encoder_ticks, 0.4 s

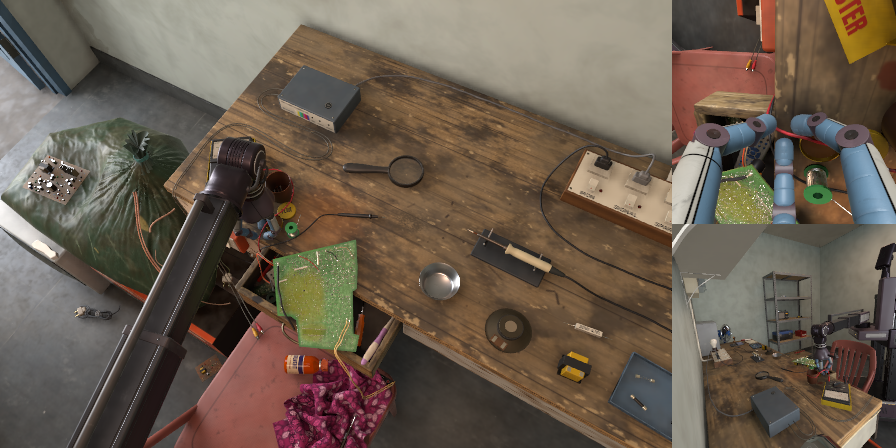R joints -59 230 229 2 -97 42, 487 750 17, -9 -9 -99, 95 29 -12, 16, tips 0 -17 147, 14 8 146, -14 8 146. Torso joints 561. Camera 631 169 1059, 2 47 -88, 97 -22 -10
1374,230,229,2070,940,2530,16,0,-17,147,14,8,146,-14,8,146,561

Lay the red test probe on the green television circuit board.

1374,230,229,2065,951,2530,17,0,-17,147,14,8,146,-14,8,146,561
